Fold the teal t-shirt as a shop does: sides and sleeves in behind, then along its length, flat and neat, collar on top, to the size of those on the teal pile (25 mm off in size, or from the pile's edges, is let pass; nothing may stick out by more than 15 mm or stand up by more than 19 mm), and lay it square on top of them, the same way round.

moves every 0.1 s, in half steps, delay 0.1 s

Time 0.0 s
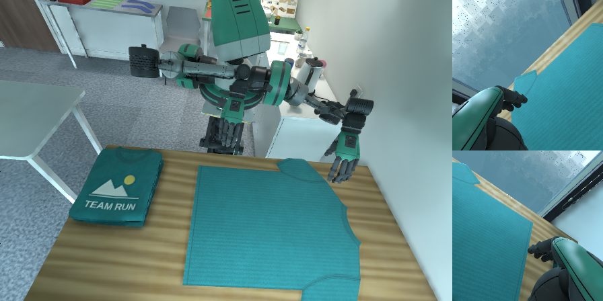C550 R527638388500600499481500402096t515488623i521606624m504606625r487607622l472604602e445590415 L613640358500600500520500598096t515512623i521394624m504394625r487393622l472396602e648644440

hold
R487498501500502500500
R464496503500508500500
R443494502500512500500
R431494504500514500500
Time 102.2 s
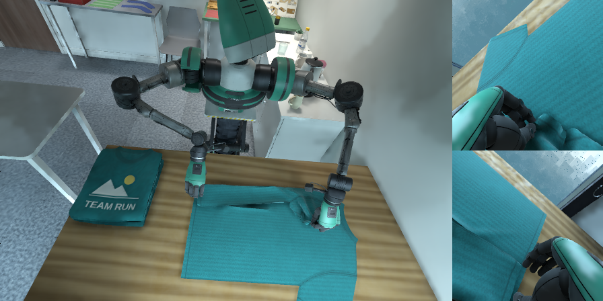C550 R498688355500600501498501400040t515520624i521574625m504574625r488575622l473577609e422623417 L615696328501597524502476597000t517453621i522442626m503446624r487449622l473447609e634605413

L510504491
L510506491498500499500
L510506491
L508506490498500499500
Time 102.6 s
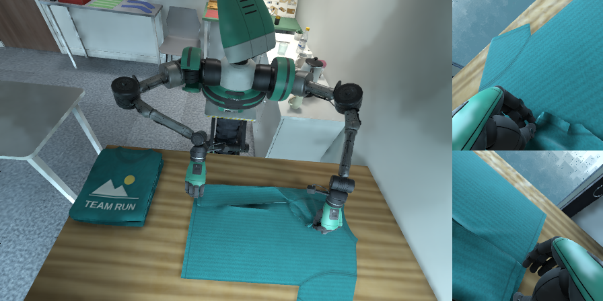C550 R498688355500600501498501400040t515520624i521574625m504574625r488575622l473577609e422623417 L617697326501597522502478597000t517453621i522442626m503446624r487449622l473447609e634607412

L506506490
L506508492498500499500
L507506492
L507504494497500501500
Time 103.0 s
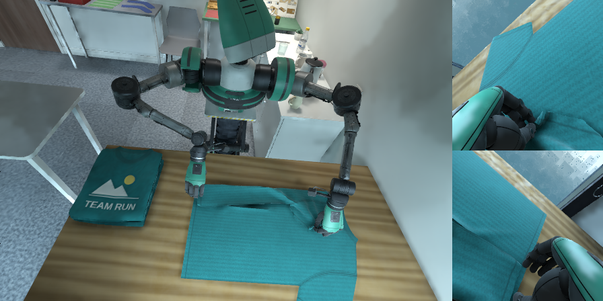C550 R498688355500600501498501400040t515520624i521574625m504574625r488575622l473577609e422623417 L618699324501598522502478598000t517453621i522442626m503446624r487449622l473447609e633608411

L504504495497500501500
hold
hold
hold
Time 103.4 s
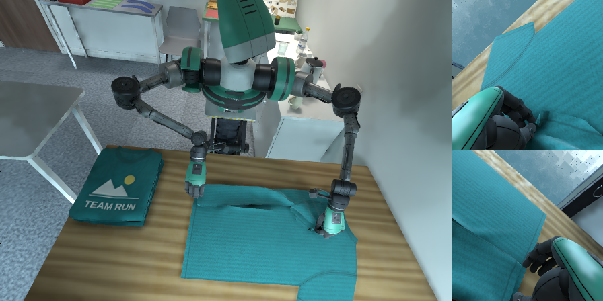C550 R498688355500600501498501400040t515520624i521574625m504574625r488575622l473577609e422623417 L619699323500598520502480598000t517453621i522442626m503446624r487449622l473447609e633609411

L500500500
Lm501505498r500501500
L500500500498500499500t500487494i498515494m501504498r500499500
L499500497t499497499i499509497m501501500r500496500l499497500
L500500496494500500500t498511503i499500499m500495501r500491500l499492500
L500502496491500501500i500501499m500497501r500494500l500494500
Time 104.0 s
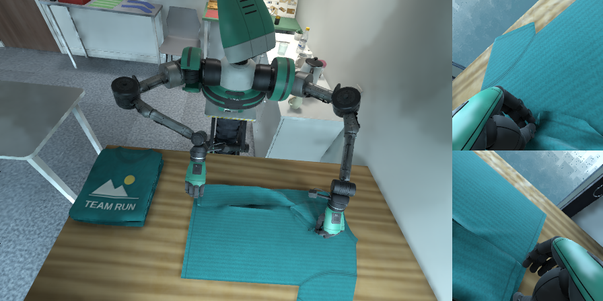C550 R498688355500600501498501400040t515520624i521574625m504574625r488575622l473577609e422623417 L619700322501598518502482598000t517454621i521441626m504445625r487446622l472444609e633609411

L500502494488500502500t498518503i500495499m500491501r500491500l500493500
L500502494487500501500t499509502i500498501m500497501r500498500l500497500
L500500494485500500500t500508500i500494500m500493500r500494500l500493500
L498500495485500500500t500499500i500499500m500499500r500499500l500497500
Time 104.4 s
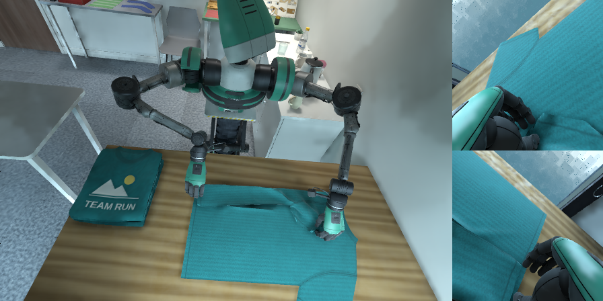C550 R498688355500600501498501400040t515520624i521574625m504574625r488575622l473577609e422623417 L619700320500600509502491600016t515470625i521439626m504438626r487439622l472438609e634608412

L499498493485500500500t500504500i500494500m500494500r500493500l500492500
L499498493487502501500t500501500i500497500m500499500r500498500l500498500
L500494494491502501500t500506500i500494500m500494500r500493500l500494500
L500490494496500500500t500501500i500499500m500499500r500499500l501500500
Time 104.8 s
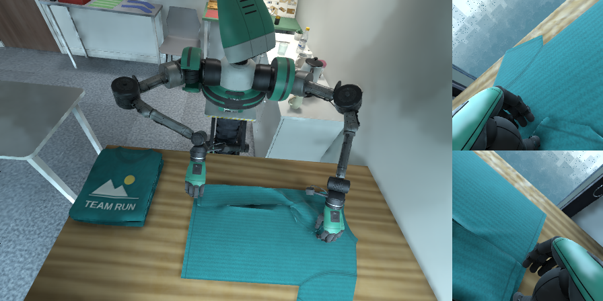C550 R498688355500600501498501400040t515520624i521574625m504574625r488575622l473577609e422623417 L619700319500600500503500600023t515472624i521434625m504434626r487434622l472432609e634607413

L500482496t500505500i500495500m500495500r500495500l500495500
L499476497t500501500i500499500m500499500r501500500l500499500
L500470500t500506500i500494500m500494500r500494500l500494500
L500466504t500508500i500493500m500493500r500493500l500492500
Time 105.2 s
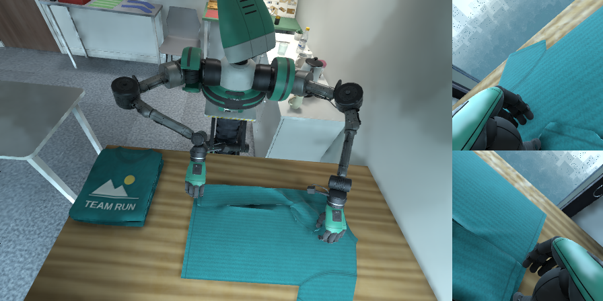C550 R498688355500600501498501400040t515520624i521574625m504574625r488575622l473577609e422623417 L619696318500600500502500600030t515476624i521430625m504430626r488430622l472428610e635605414

L500474504t500507500
hold
hold
L500500500
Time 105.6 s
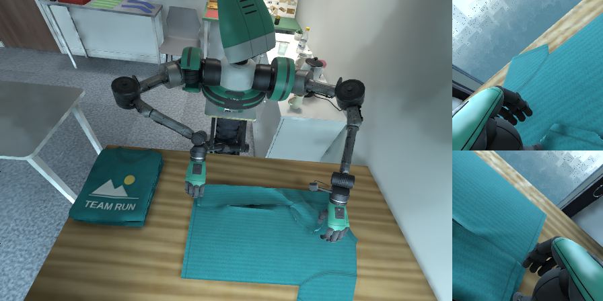C550 R498688355500600501498501400040t515520624i521574625m504574625r488575622l473577609e422623417 L619692318500600500502500600043t515482624i521424625m504424626r487424622l472421610e636603415

Rt500499500i500501500m500501500l500501500
R504500502 L503498508
R508500501500498500500r500501500 L508496518
R513502501500496500500 L512494529t500501500i500499500m500499500r500499500
R513502499500494500500t500499500i500501500m500501500l500501500 L514494534i500499500e517484527
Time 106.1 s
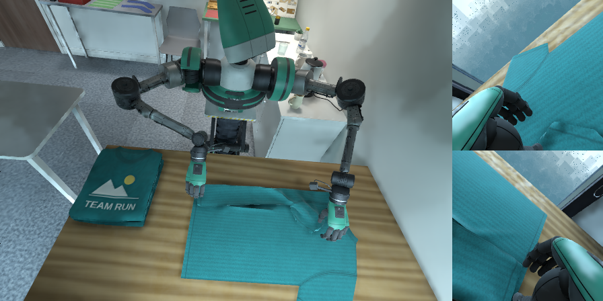C550 R499688355500600501499501400041t515519624i521575625m504575625r488575622l473578609e423623416 L620692321500600500502500600043t515482624i521424625m504424626r487424622l472421610e638602418

R515502500500494500500r500501500 L516494539e518484529
R518504499498494499500t500498500m500501500 L517496542
R520506499498494499500 L517498544
R520506499500492500500 L518498546
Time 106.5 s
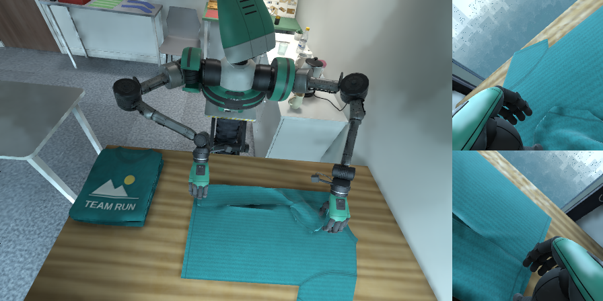C550 R502689355500600500503500400043t515518624i521576625m504576625r488576622l473578609e424624414 L623691328500600499502501600045t515483624i521423625m504423626r487423622l472421610e642600425

R522506500500492500500 L519500549
R522506500500492500500 L520500551
R524508499498494499500 L521502554
R524510499500494500500 L522506557
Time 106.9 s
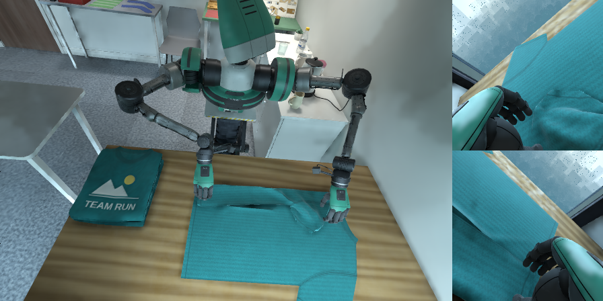C550 R506691355500600500508500400044t515517624i521576625m504576625r488576622l473578609e427625412 L627691338500600499502501600045t515483624i521423625m504423626r487423622l472421610e648601435

R524512499500492500500 L521510554
R520512499500492500500 L518512551
R515514500500494500500 L513512542
R511514500500494500500 L509514532502500501500
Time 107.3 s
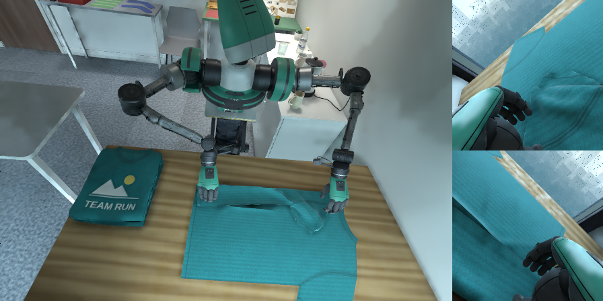C550 R511693354500600500513500401044t515517624i521576625m504576625r488576622l473578609e430626410 L632693349500600499502501600045t515483624i521423625m504423626r487423622l472421610e654607447

R506516500 L504518521
R503520499 L502524516
R503520499 L503526510
R502518501 L502524505
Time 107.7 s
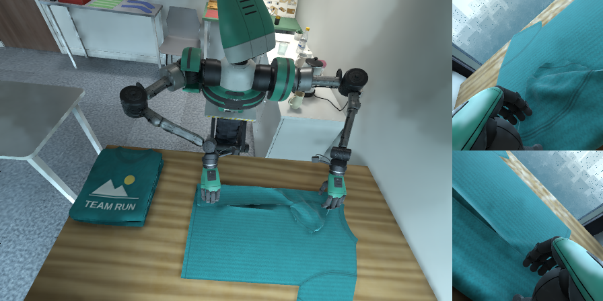C550 R512697354500600500515500401044t515517624i521576625m504576625r488576622l473578609e431628409 L633697353500600500502500600045t515483624i521423625m504423626r487423622l472421610e656610450

R501512503 L501516503
R499506502
hold
hold
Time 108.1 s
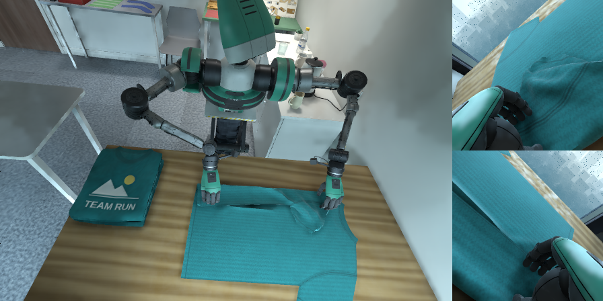C550 R512699354500600500515500401044t515517624i521576625m504576625r488576622l473578609e431629409 L633700354500600500502500600045t515483624i521423625m504423626r487423622l472421610e656611449

L500500500
R500502500 L500502500
R500508500 L500506500
R500510500 L500510500
R500510500 L499510502
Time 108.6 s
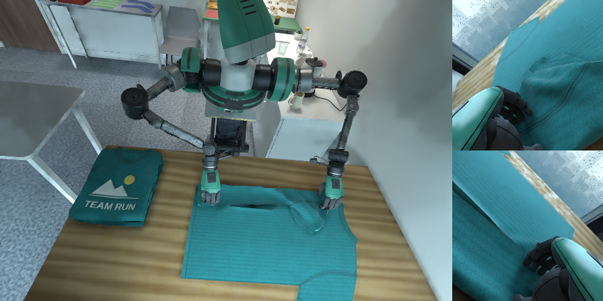C550 R512700354500600500515500401044t515517624i521576625m504576625r488576622l473578609e431630409 L633701354500600500502500600045t515483624i521423625m504423626r487423622l472421610e656612449

R500506500 L500506500
R500506500 L499506502
Lt501500500
R498504499500500500500
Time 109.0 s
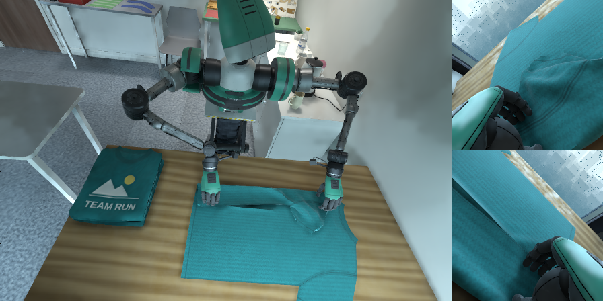C550 R513701354500600500515500401044t515517624i521576625m504576625r488576622l473578609e431630409 L633702354500600499502501600045t514483624i521423625m504423625r487423622l472421610e656612449

Ri500501500 L500504500
R500502500t500501501
hold
Rm500501501 Lt501500500
Ri500501501 Lm500499499
Rt501500500
hold
R499504502 L501502503t502500500
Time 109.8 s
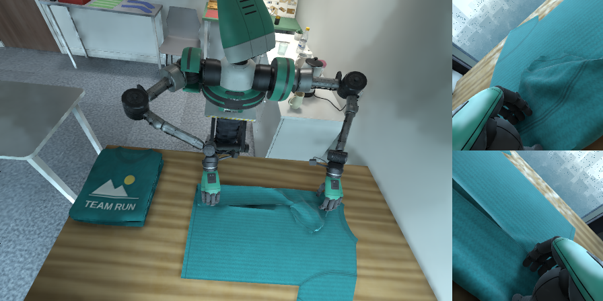C550 R513701354500600500515500401044t515518625i521576626m504576626r488576622l473578609e431630409 L633702353500600499502501600046t514484624i521423625m504423624r487423622l472421610e656612448

R500504506 L501502509m500500501
R500502511 L499504513
R499502517 L499504517
R501504520i501499499m500499499 L501504520
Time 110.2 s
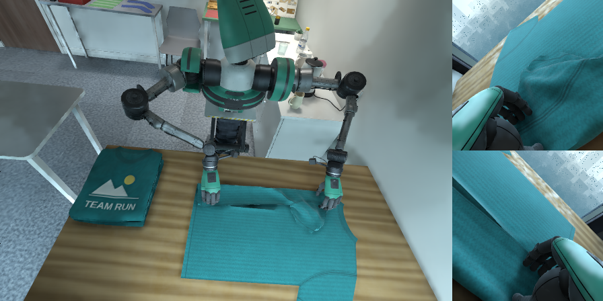C550 R512701356500600500515500401044t515518625i521577626m504577626r488576622l473578609e430630409 L633702355500600499502501600045t516482624i521422625m504422625r487423622l472421610e656613451

R500504522t500499499 L500504522t500502501
R501502524t500498499 L499504523
R501502524 L501504524i500501500m500501500
R501502524i500499500 L502504527t500503500
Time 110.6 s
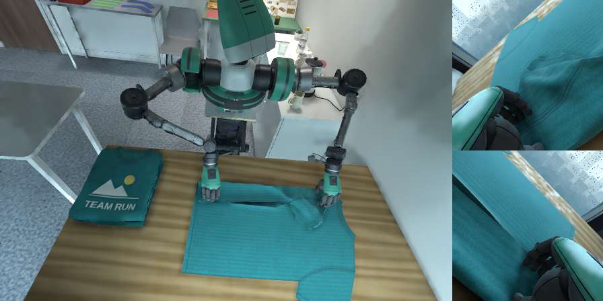C550 R513701360500600500515500401044t515518624i522577625m504577625r488576622l473578609e429630410 L633701359500600499502501600045t516482625i521422625m504422625r487423622l472421610e656609453

R501502524 L502504527
R500502526i499499500 L501504529i500501500
R500502526 L501504529t499503500
R501504524t500499501m500499501 L500504526m501501500
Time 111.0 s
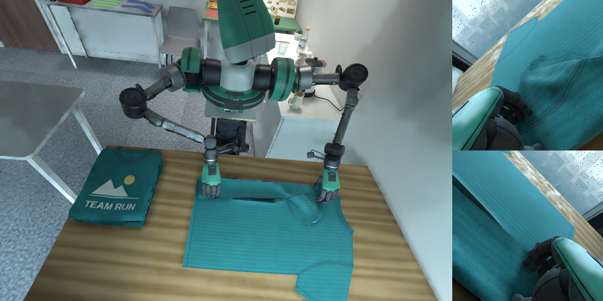C550 R513701365500600500515500401044t515517624i521577625m504577625r488576622l473578609e428631411 L633702364501600499502501600046t515483624i521423625m504423625r487423622l472421610e655604455

R502504522 L501504524i500501500
R501502524 L501504524
R501504524 L502504522m500501500
R501504520 L501504520
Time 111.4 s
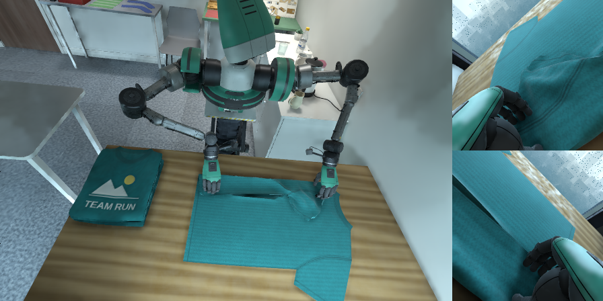C550 R513701369500600499515499401044t515517624i521576625m504576626r488576622l473578609e427631412 L633702368501600499502501600046t515484624i521423625m505423625r487423622l472421610e655602457

R499504517 L501504518i500501500
R499504513t499498501i500499501 L500504515
R501504509 L501504509502500501500m499501500
Rt499498500
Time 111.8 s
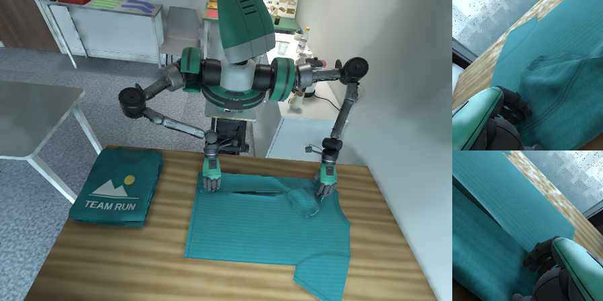C550 R513701371500600499515499401044t515517625i521576626m504576626r488576622l473578609e427631412 L633702371501600499502501600046t515484624i521423625m504423625r487423622l472421610e655600458

L501504503
Rm501500499
Ri501500499 Lt501502500
Rt500499500
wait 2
R500504504m499500500 L500504506t501501500m501500500
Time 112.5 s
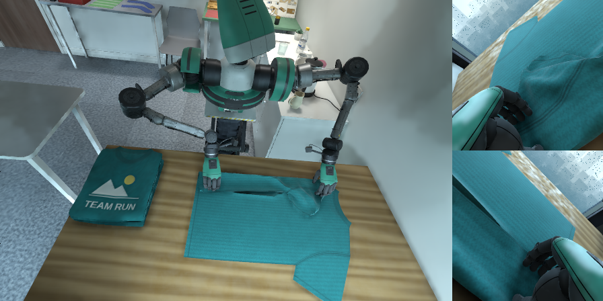C550 R513701372500600500515500401044t514517624i521576625m505576625r488576622l473578609e427631412 L633702371500600499502501600046t515484624i521423625m504423625r487423622l472421610e654600458

R500504511 L500504511
R500502515t501498500m499500501 L500504515
R499502519 L501502518t500501501
R501504520 L502504522
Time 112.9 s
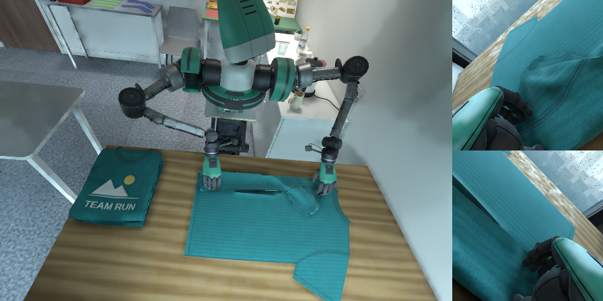C550 R513701374500600500515500401044t515517624i521577625m504576625r488576622l473578609e426632413 L633702373500600499502501600046t516484624i521423625m505423625r487423622l472421610e654599459

R502504522i499499500 L501504524m499500500
R501502524 L501504524t500501500
R500502526 L501504524
R501504524i500499501 L500504526
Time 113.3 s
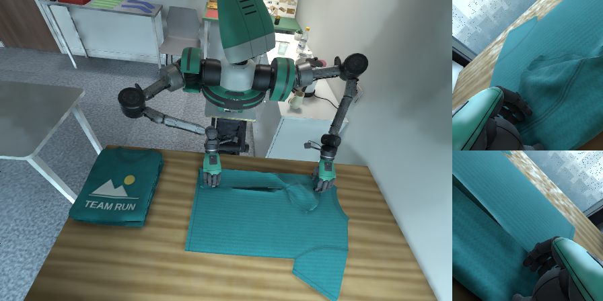C550 R513701378500600499515499401044t515517624i521576625m504576625r488576622l473578609e426632414 L633702377501600499502501600045t515483625i521423625m504423625r487423622l472421610e654597462

R500504526 L502504527
R500502526 L501504529
R501502529 L501504529t499502500
R502504527 L500504526
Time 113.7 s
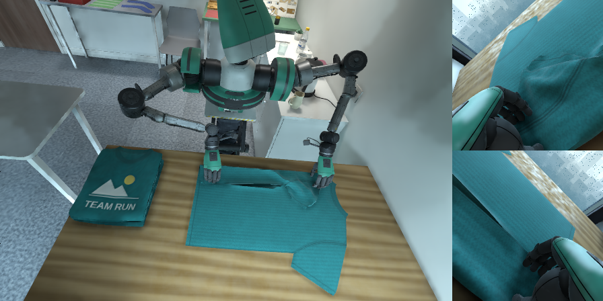C550 R513701383500600499515499401045t515517624i521576626m504576626r488576622l473578609e425633414 L634702382501600499502501600045t515483625i521423625m504423625r487423622l472421610e653596466

R500504526t500499500m501500500 L500504526
R501504524i501499499 L500504526t500502500
R501504524 L501504524
R501504524 L500504522m501500501
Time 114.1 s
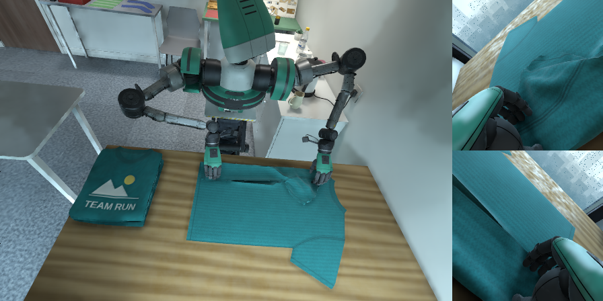C550 R513701388500600499515499401044t515517624i521576625m505576625r488576622l473578609e425634414 L634702387501600499502501600046t514483624i521423625m504423625r487423622l472421610e653595469

R500502522 L500504522
R499502517 L501502520
R500504515t500499500m499500499 L501504518t501502500
R500504511i499499500 L502504512m500501500
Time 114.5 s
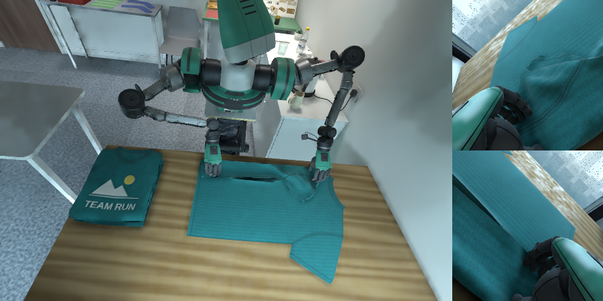C550 R513701391500600499515499401044t515517624i522576625m505576625r488576622l473578609e425634415 L634702390501600499502501600046t515484624i521423625m505422626r487423622l472421610e652594472

L501504507501500503500
hold
R501502503 Lm499501499
Rm500501501 Lt500501500
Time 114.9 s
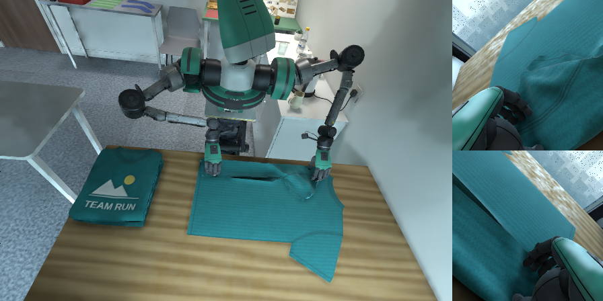C550 R513701392500600499515499401044t515518624i521576625m504576624r488576622l473578609e425635415 L634702391500600499502501600046t515484624i521423625m504422625r487423622l472421610e652594472

R501498503 L499498502
R500486500 L500486500m500501500
R501476498 L500474500t500498500i500502500r500503500l500503500
R502468496i501500500m500499500 L501464498501500498500t500491499i500504499m500502500r500506500l500505500
R500466496502500501500t500501500i500501500 L499462493t501483498i500508499m500504500l500505500
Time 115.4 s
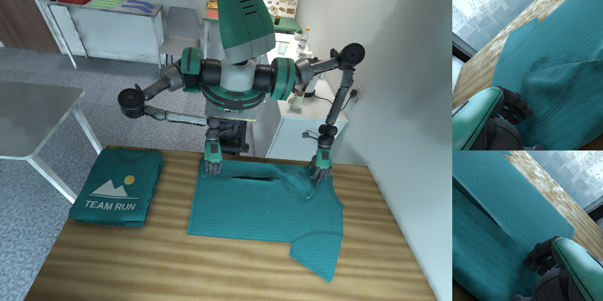C550 R513698392500600500515500401045t515517624i521575625m504577625r488576622l473578609e425633415 L634698391500600500502500600045t515484624i521424625m504423625r487424622l472422610e650589472

R497464490 L499462487t500500501i500499500m500501500r500498500l500498500
R496464483t500502500i500499500r500497500l500497500 L498462473502500501500t500505501i500498501r500497500l500497500
R494464474500502500500t500501500i500499500r499500500l500500499 L496460457i500496501
R489466463500504500500t500502500m500499500r500499500l500499500 L494462441t500503500l500500499
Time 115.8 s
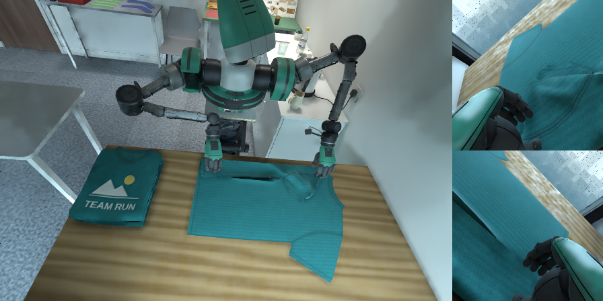C550 R513691389500600501515501401043t515518624i521576625m504576625r488575622l473577609e424629415 L633690387500600501502499600040t515480625i521426625m504425625r487425622l472422610e644579466

R485466453t500508499i500496500m500497500 L493464428
R485468446500504500500t500502500i500499500m500499500 L493466423t500499500i500501500m500501500r500501500l500501500
R485470442t500509499i500495500m500497500 L491470423498498499500
R483474441500504500500t500497501i500501500m500499500r500499500l500499500 L491474423498496499500t500499500
